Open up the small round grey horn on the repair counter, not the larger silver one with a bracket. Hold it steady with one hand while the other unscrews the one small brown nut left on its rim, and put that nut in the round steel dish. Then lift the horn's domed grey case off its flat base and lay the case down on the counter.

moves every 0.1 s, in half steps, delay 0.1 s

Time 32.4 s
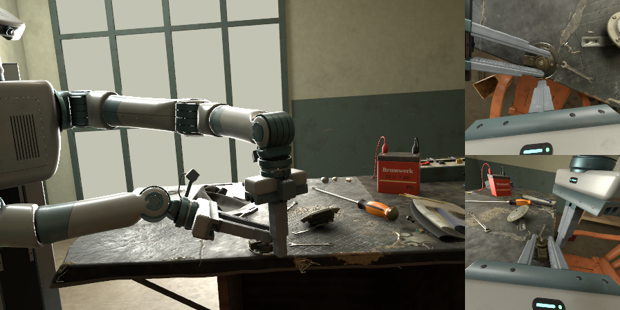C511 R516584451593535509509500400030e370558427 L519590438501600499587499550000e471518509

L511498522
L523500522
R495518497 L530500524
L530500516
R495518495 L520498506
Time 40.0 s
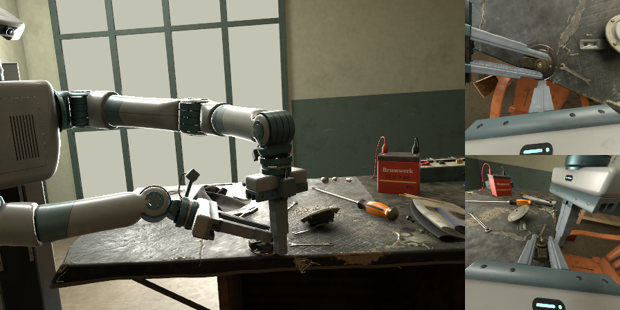C511 R516584452593535509510500400030e370557426 L521590440501600497586501551000e473518512

L502498491
L486496481
R497518496 L471498479
L468498484
L471498496
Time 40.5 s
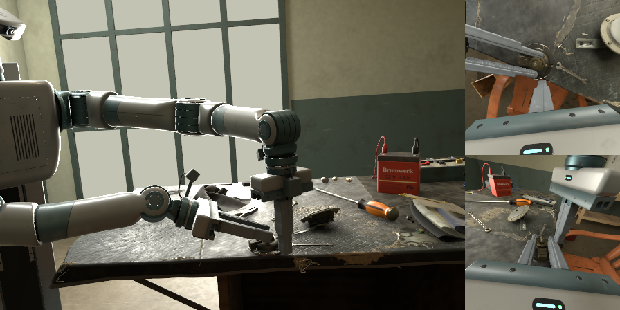C511 R516584452593535509510500400030e370557426 L522590439501600498586500551000e471518509

L479500508
L495500517
L510500520
L521500524
R495518495 L530500524
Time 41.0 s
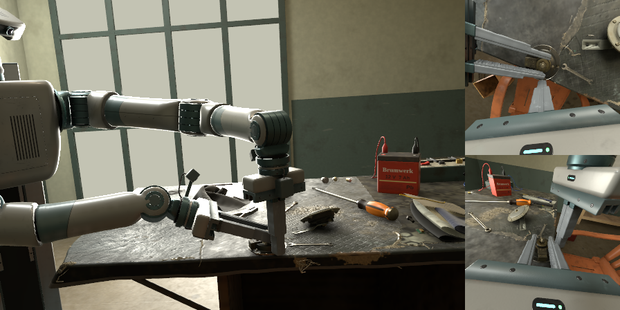C511 R516584452593535509509500400030e370557426 L519590439501600498586500551000e473519512

L530500516
R494518493 L519500504
L502498491
L484498481
R497518496 L471498479e494494483
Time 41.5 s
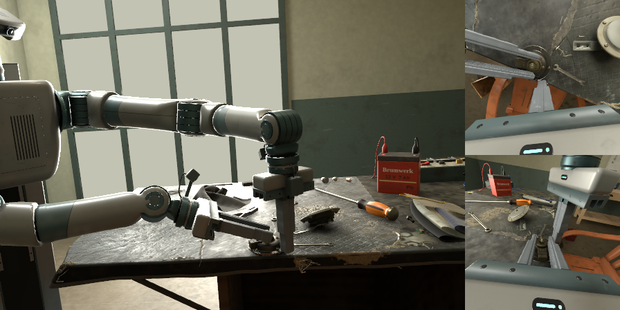C511 R516584452593535509510500400030e370557426 L524590441501600498586500551000e471518510

L468498484
L473498495
L481498508
L495500517
L510500520
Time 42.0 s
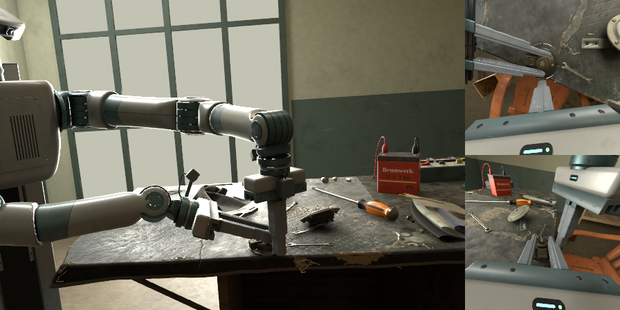C511 R516584452593535509510500400030e370557426 L519590438501600499586500551000e472517511

R495518495 L521500522
L530500524
L528500517
R494518493 L520500506
L502498489
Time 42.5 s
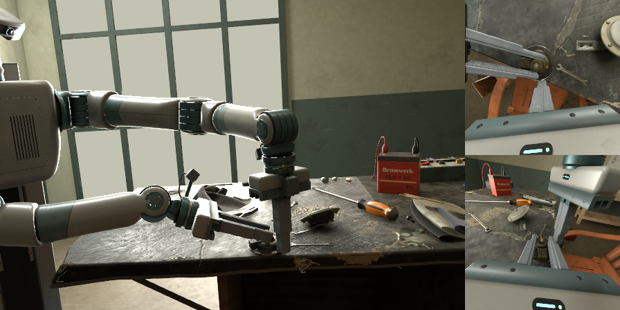C511 R516584452593535509510500400030e370558426 L523590441501600498586501551000e473518512

R497518495 L485498479
L471498477
L468498484
R497518496 L471500498
L482500510
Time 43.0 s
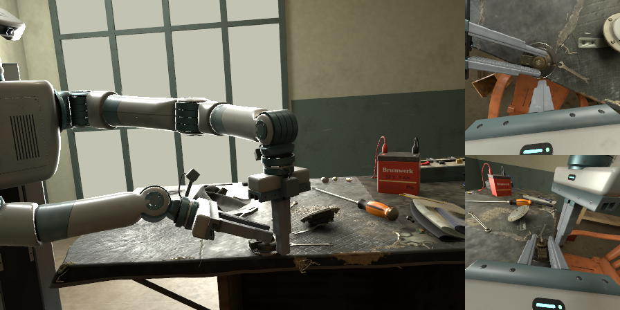C511 R516584452593535509510500400030e370558426 L521590438501600499586500551000e471518509

L495500517
L510500520
R495518495 L521500522
L530500524502502500500
R494518493 L532498514497518496500
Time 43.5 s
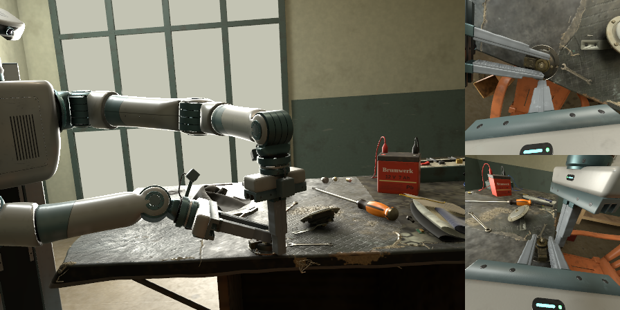C511 R516584452593535509510500400030e370558426 L520590439501600498586500551000e473518513

L527498502493536495500
L519496492486556493500
L510496488482566493500
R497518496 L505496493485556495500
L502496498489536496500e508502521
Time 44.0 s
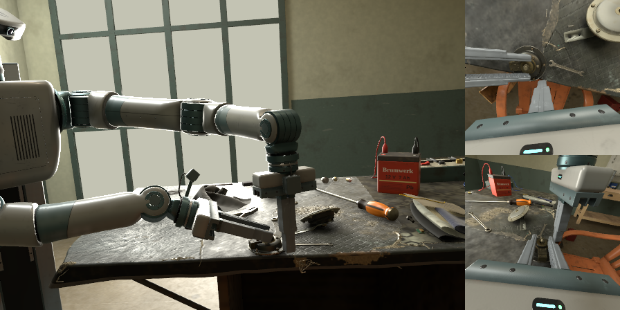C511 R516584452593535509510500400030e370558426 L525590440502600492596500529000e474519515

hold
hold
L498498500500502500500
R495518495
hold
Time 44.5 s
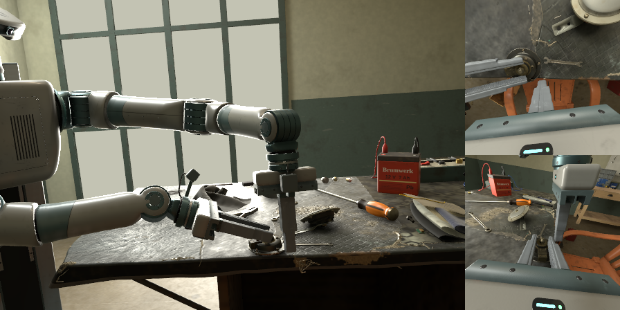C511 R516584452593535509509500400030e370558426 L525589440502599486599500513000e475519519

hold
hold
L489500498506474501500
L478500494513450503500
L467500490520432506500
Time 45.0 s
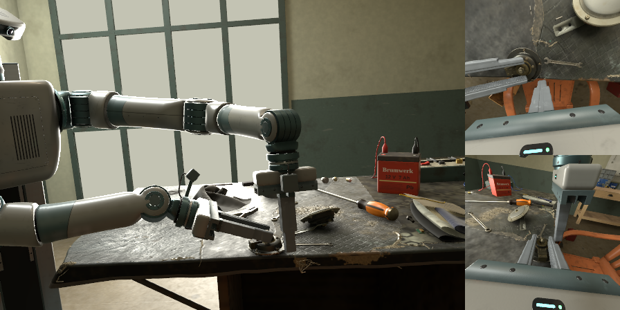C511 R516584452593535509509500400030e370558426 L525589440502599488598500519000e475519518

L459500490520432506500
L463500498515452505500
L473500510509472502500
L494498520
L511500522
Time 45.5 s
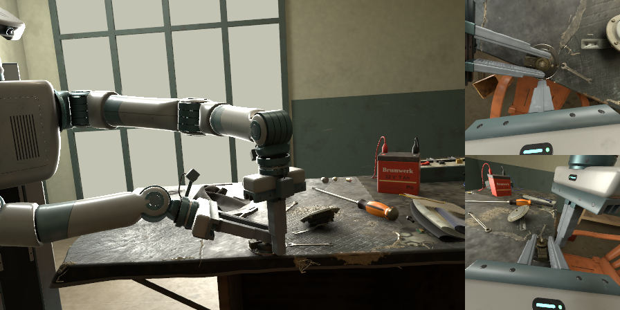C511 R516584452593535509509500400030e370558426 L519590439502600499586499551000e472518511

L522500526
L530500526
R494518493 L529500521
L520498508
L502498491502502500500
